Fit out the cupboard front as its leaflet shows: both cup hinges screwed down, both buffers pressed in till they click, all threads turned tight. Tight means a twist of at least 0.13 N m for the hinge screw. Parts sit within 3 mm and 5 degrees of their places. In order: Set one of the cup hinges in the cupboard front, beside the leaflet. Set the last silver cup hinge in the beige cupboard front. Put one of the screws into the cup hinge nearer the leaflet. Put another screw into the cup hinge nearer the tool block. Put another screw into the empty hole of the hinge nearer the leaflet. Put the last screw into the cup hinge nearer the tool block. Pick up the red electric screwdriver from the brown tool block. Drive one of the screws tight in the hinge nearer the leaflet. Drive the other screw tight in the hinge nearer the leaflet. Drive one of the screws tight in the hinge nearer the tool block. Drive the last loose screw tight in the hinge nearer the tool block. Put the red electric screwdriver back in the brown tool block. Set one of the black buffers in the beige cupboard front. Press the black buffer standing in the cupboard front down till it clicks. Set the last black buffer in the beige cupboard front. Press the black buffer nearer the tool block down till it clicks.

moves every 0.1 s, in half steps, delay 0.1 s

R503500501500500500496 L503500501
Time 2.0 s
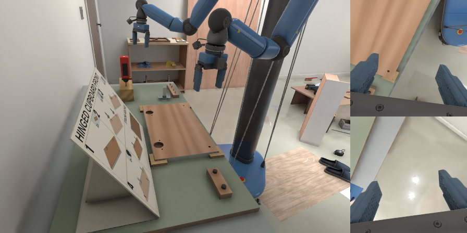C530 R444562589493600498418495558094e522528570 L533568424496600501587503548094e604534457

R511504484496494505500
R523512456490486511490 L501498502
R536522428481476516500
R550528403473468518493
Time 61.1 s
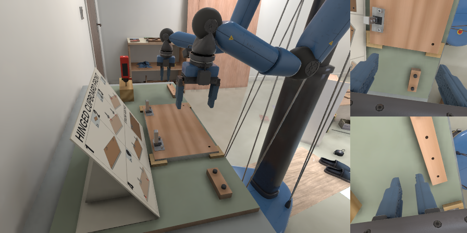C530 R490595523498600500599502511025e570539506 L517568385496600503598503522094e594534396

R534524596501478497500
R520532562501486497500
R509536527
R502522508502498499500
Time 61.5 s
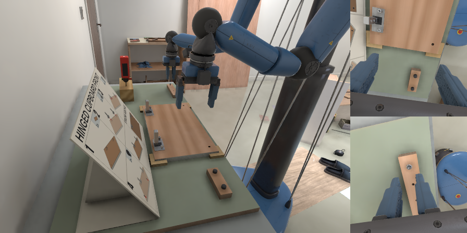C530 R496601540500600499597500524025e570538509 L517568385496600502598503522094e594534396

hold
R500500500
R500500500
R500502500500500500497
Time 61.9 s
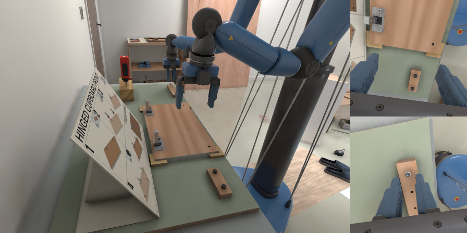C530 R496603541500600500597500524025e570538509 L517568385496600503598503522094e594534396

R500514500
R499526498500502500495
R499528498
R500524500501500502500
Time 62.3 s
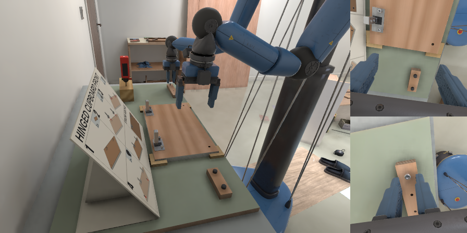C530 R496607541500600500597500524020e569538510 L517568385496600502598503522094e594534396

R500514500
hold
hold
R500498500500500500480
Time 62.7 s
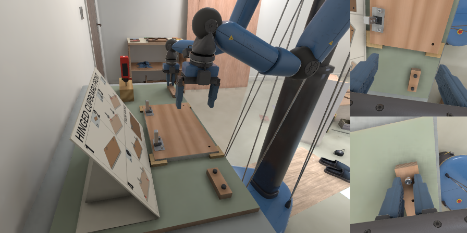C530 R496610541500600500597500524020e569538510 L517568385496600502598503522094e594534396

hold
hold
hold
R503500501
hold
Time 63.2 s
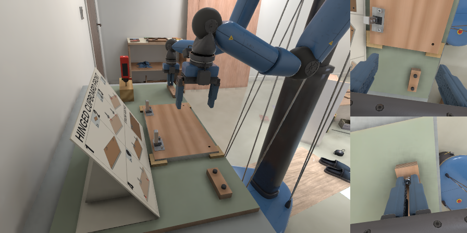C530 R496610541499600500597500524010e569538510 L517568385496600503598503522094e594534396

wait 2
R500486500
R502472499
R500454493
R498446480
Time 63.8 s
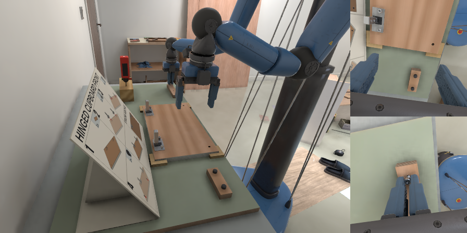C530 R496606541500600500597500524010e570539509 L517568385496600502598503522094e594534396

R490464443501498502500
R485490404500496504500
R484504386499494503500
R482508383499494503500
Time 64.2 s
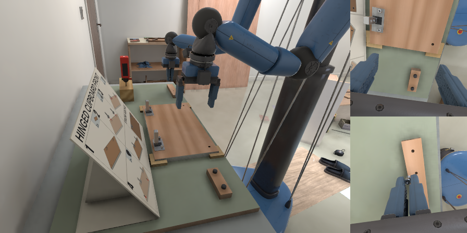C530 R494599525498600501597502526010e573539505 L517568385496600502598503522094e594534396

R481510381498494504500
R484508382498494504500
R487506383498494504500
R490504381498494504500
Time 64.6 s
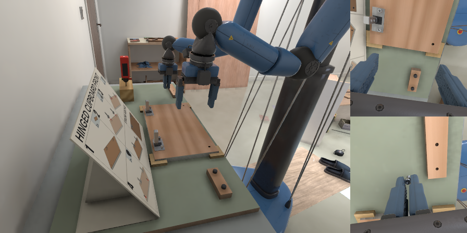C530 R490601499496600501595504530010e573539501 L517568385496600502598503522094e594534396

R494502380496494505500
R499502380496496505500
R503500380495496503500
R503496380495498503500
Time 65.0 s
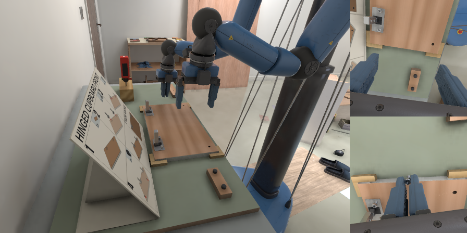C530 R490602473493600499594507534010e570539496 L517568385496600502598503522094e594534396

R488496384496502500500
R467498389496508498500
R448502408500514493500
R438508430505516488500
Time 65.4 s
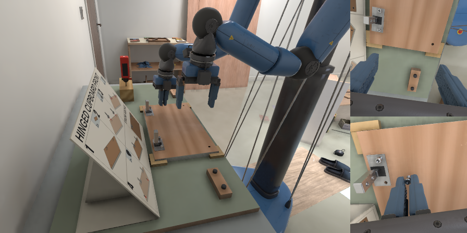C530 R486601448493600497595507530010e557534485 L517568385496600502598503522094e594534396

R454518465504510491500
R480526493502504496500
R496520505502502499500
hold
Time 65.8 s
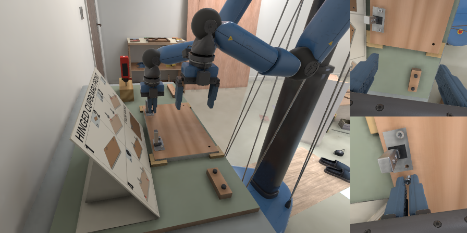C530 R477606441499600501597500524010e545527478 L516568385496600503598503522094e594534396

hold
hold
R497502506
R494504513
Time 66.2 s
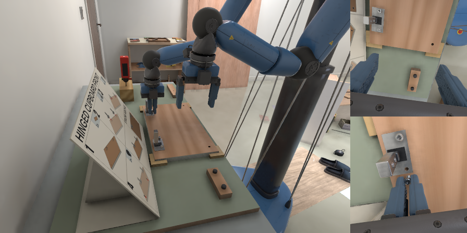C530 R478606441499600501597501524010e546527479 L517568385496600502598503522094e594534396

R495504512
R498504508
R500504504
R501504502
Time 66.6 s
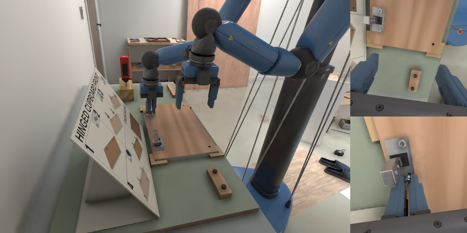C530 R477607444499600501597500524010e545527479 L517568385496600502598503522094e594534396

R500506500
R500508500
R500506500
R500508500
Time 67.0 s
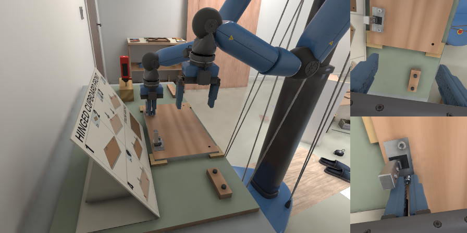C530 R477608444499600501597500524010e545527479 L517568385496600503598503522094e594534396

hold
hold
hold
R500506500
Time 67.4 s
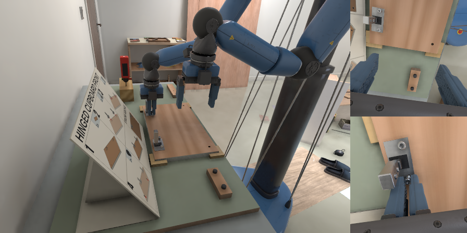C530 R477608444499600501597501524010e544526479 L517568385496600502598503522094e594534396

R501504502
R503504501
hold
R502506499
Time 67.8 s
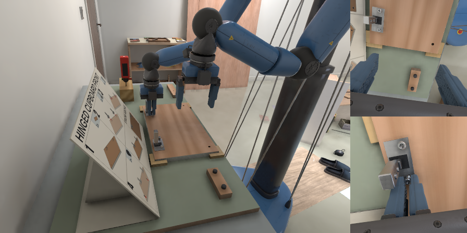C530 R477608444499600501597501524010e545527479 L517568385496600502598503522094e594534396

R502508499
hold
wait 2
R501506502
R502504503
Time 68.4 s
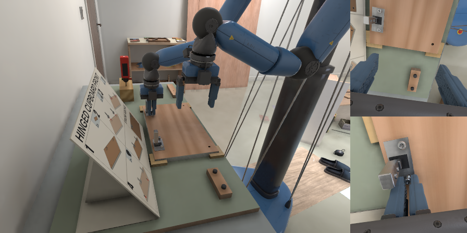C530 R477608444499600501597501524010e545527479 L517568385496600502598503522094e594534396

R499504503
R500504500
hold
R501504497
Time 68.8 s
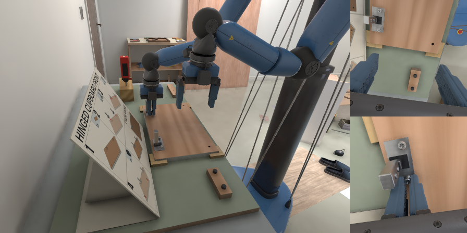C530 R477608444499600501597500524010e544527479 L517568385496600503598503522094e594534396

R503504498
R504504500
R503506501
R503508501499500498500
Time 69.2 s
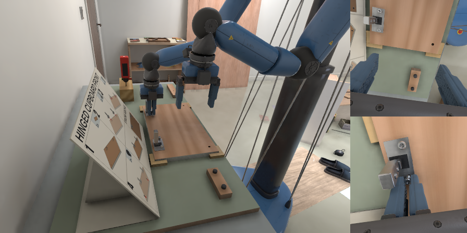C530 R477608444499600501597501524010e545527479 L517568385496600502598503522094e594534396

hold
hold
hold
R503500501
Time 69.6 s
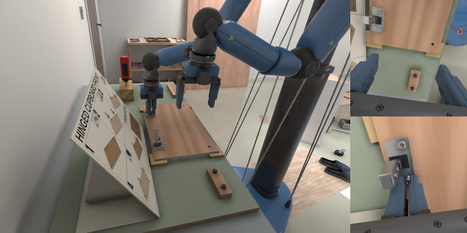C530 R477608444499600501597501524010e545527479 L517568385496600502598503522094e594534396

R501494502
R500488500
R502488499
R504492491
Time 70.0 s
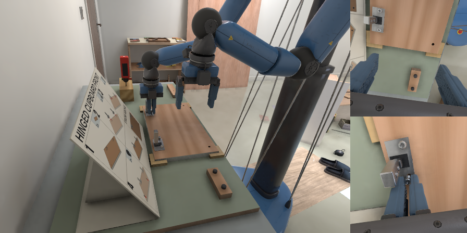C530 R477607444500600501597500524010e545527479 L517568385496600503598503522094e594534396

R506496483
hold
hold
hold
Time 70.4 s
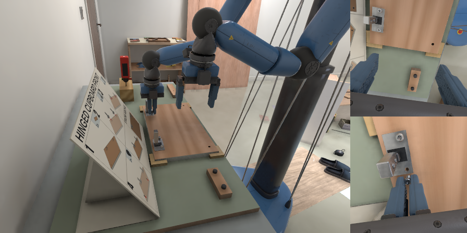C530 R478606441500600501597500524010e545527478 L517568385496600503598503522094e594534396

R499500505
R497502511
R497502511
R498504508
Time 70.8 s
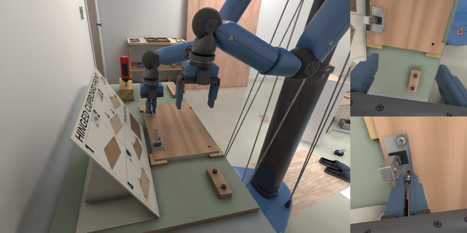C530 R477607443500600501597500524010e545527479 L517568385496600502598503522094e594534396

R499504505
R499504503
R500506500
R500508500
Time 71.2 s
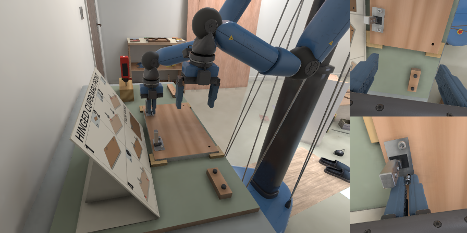C530 R477608444500600501597500524010e545527479 L517568385496600503598503522094e594534396

R500508500
R500506500
hold
hold
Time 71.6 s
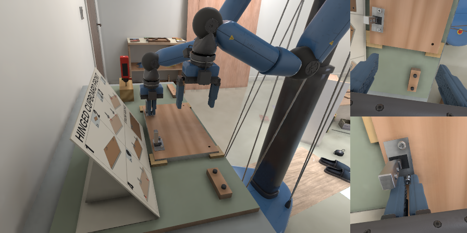C530 R477608444499600501597500524010e544526479 L517568385496600502598503522094e594534396

hold
R502504499
hold
R503502501
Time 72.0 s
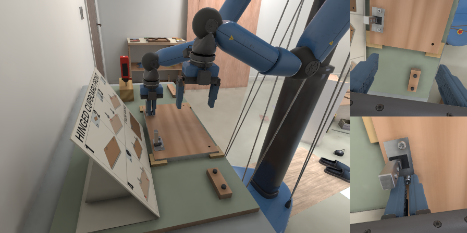C530 R477608444499600501597500524010e545527479 L517568385496600502598503522094e594534396

hold
R503504501
R502506499
hold
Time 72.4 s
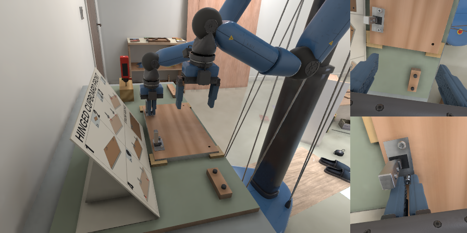C530 R477608444499600501597501524010e545527479 L517568385496600502598503522094e594534396

hold
hold
R501504502
hold
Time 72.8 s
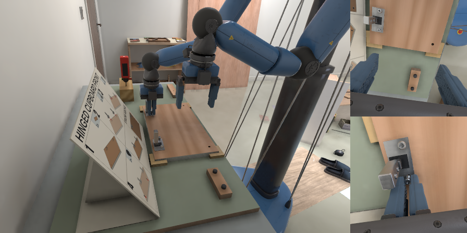C530 R477608444499600501597500524010e545527479 L517568385496600502598503522094e594534396

R500502500
hold
R501502497
hold
R504502500
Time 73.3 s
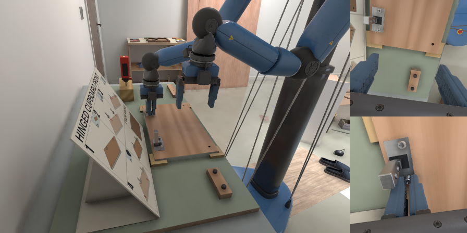C530 R477608443499600501597500524010e544527479 L517568385496600502598503522094e594534396

hold
R503504501
R501506502
hold
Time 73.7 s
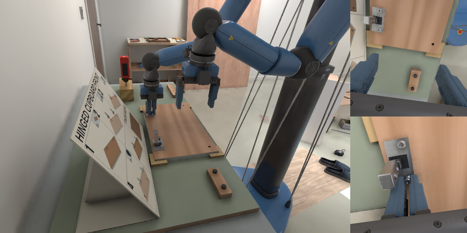C530 R477608443499600501597501524010e545527479 L517568385496600502598503522094e594534396

hold
hold
R501500502
R501492502
R500488500
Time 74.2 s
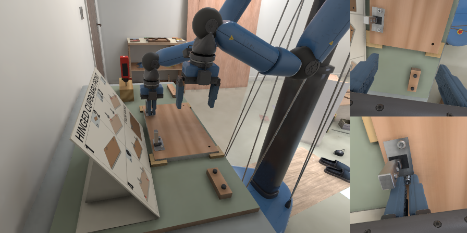C530 R477608444500600501597500524010e545527479 L517568385496600503598503522094e594534396

R501488497
R504492491
R505496485
R503498489
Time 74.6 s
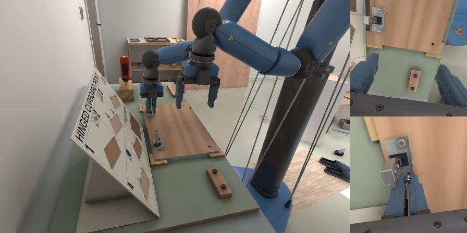C530 R477606442500600501597500524010e545527479 L517568385496600502598503522094e594534396

hold
hold
R500500500
hold
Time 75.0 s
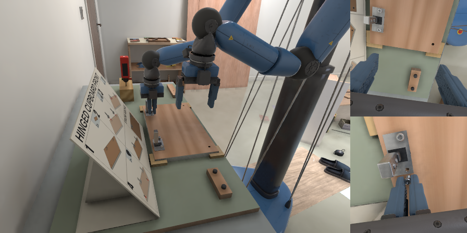C530 R477606441500600501597500524010e545527478 L517568385496600502598503522094e594534396

R499500505
R497502511
R497504511
R498504508
R500504504
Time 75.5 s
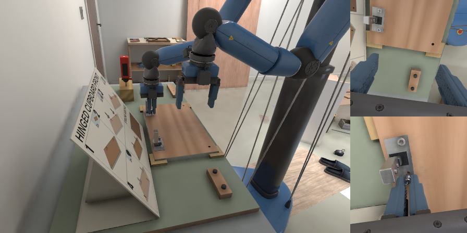C530 R477607443500600501597500524010e545527479 L517568385496600503598503522094e594534396

R501506502
R501506502
R500506500
R500506500
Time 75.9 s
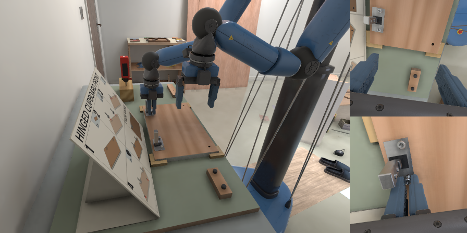C530 R477608444500600501597500524010e545527479 L517568385496600503598503522094e594534396

R499504498
hold
R499502498
hold
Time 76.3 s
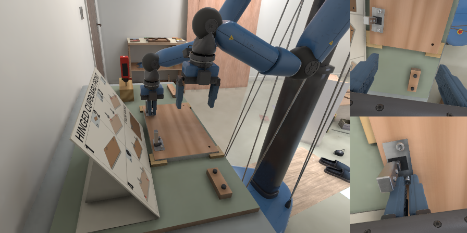C530 R477609444500600501597500524010e545527479 L517568385496600502598503522094e594534396

hold
R499502498498500501511
hold
hold
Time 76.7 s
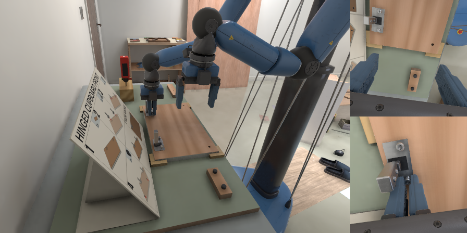C530 R477609444499600501597500524010e545527479 L517568385496600502598503522094e594534396

R499502498500500500500
R500500500
hold
hold
